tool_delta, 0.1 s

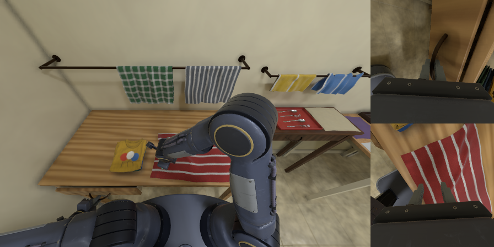R -90 625 287, -9 96 26, 37 -21 91, 41. L -522 861 148, 0 70 71, 0 -71 70, 11. Base. Head 0 49. Camera 1597, 0 75 66, 100 0 0

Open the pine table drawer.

R500500500 L500486487501500500489 B500500500 E499500
